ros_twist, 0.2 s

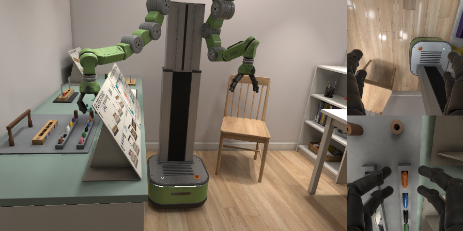R 487 -546 79, -1 0 -100, -1 100 0, 40, tips 18 -28 146, 18 28 146, -18 28 147, -18 -28 147. L 353 293 174, 0 0 -100, 0 -100 0, 126, tips 18 74 147, 18 -74 147, -18 -74 147, -18 74 147. Base. Camera 1753 -321 502, -93 14 -33, 13 99 6

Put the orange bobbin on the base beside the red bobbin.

right_twist: {linear: {x: 0.000, y: 0.000, z: 0.000}, angular: {x: 0.00, y: 0.00, z: 0.00}}
right_gripper: {position: 0.040}
right_thumb: {thumb_x: 0.000, thumb_y: 0.000, thumb_z: 0.000}
right_index: {index_x: 0.000, index_y: 0.000, index_z: 0.000}
right_middle: {middle_x: 0.000, middle_y: 0.000, middle_z: 0.000}
right_ring: {ring_x: 0.000, ring_y: 0.000, ring_z: 0.000}
left_twist: {linear: {x: 0.000, y: 0.000, z: 0.000}, angular: {x: 0.00, y: 0.00, z: 0.00}}
left_gripper: {position: 0.126}
left_thumb: {thumb_x: 0.000, thumb_y: 0.000, thumb_z: 0.000}
left_index: {index_x: 0.000, index_y: 0.000, index_z: 0.000}
left_middle: {middle_x: 0.000, middle_y: 0.000, middle_z: 0.000}
left_ring: {ring_x: 0.000, ring_y: 0.000, ring_z: 0.000}
cmd_vel: {linear: {x: 0.000, y: 0.000}, angular: {z: 0.00}}
